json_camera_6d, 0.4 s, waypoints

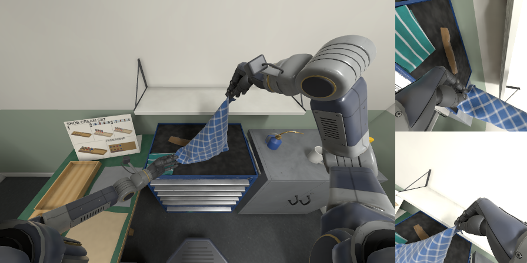R 104 -117 412, -32 38 87, -14 -93 35, 0, tips 13 45 125, 22 49 125, 4 51 127, -13 47 122, -28 49 109. L -105 122 628, 94 -35 6, 11 14 -98, 0, tips 15 -41 125, 23 -49 125, 4 -47 125, -13 -47 122, -27 -49 110. Base. Head 0 46. Camera 1698, 0 -70 -72
{"right": {"position": [0.104, -0.117, 0.412], "rotation": [-0.938, 0.008, -0.347, -0.139, -0.925, 0.353], "gripper": 0.000, "thumb": [0.013, 0.045, 0.125], "index": [0.022, 0.049, 0.125], "middle": [0.004, 0.051, 0.127], "ring": [-0.013, 0.047, 0.122], "little": [-0.028, 0.049, 0.109]}, "left": {"position": [-0.105, 0.122, 0.628], "rotation": [-0.333, -0.928, -0.166, 0.115, 0.135, -0.984], "gripper": 0.000, "thumb": [0.015, -0.041, 0.125], "index": [0.023, -0.049, 0.125], "middle": [0.004, -0.047, 0.125], "ring": [-0.013, -0.047, 0.122], "little": [-0.027, -0.049, 0.110]}, "base": [0.000, 0.000, 0.000], "head": [0.002, 0.798]}

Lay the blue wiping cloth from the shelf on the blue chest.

{"right": {"position": [0.144, -0.090, 0.453], "rotation": [-0.901, -0.054, -0.429, -0.133, -0.909, 0.395], "gripper": 0.000, "thumb": [0.016, 0.061, 0.119], "index": [0.020, 0.040, 0.121], "middle": [0.004, 0.044, 0.124], "ring": [-0.013, 0.047, 0.122], "little": [-0.028, 0.049, 0.109]}, "left": {"position": [-0.134, 0.089, 0.612], "rotation": [0.058, -0.948, -0.313, 0.324, 0.314, -0.892], "gripper": 0.000, "thumb": [0.018, -0.068, 0.112], "index": [0.019, -0.034, 0.118], "middle": [0.005, -0.039, 0.121], "ring": [-0.013, -0.048, 0.122], "little": [-0.027, -0.049, 0.110]}, "base": [0.000, 0.000, 0.000], "head": [0.003, 0.797]}
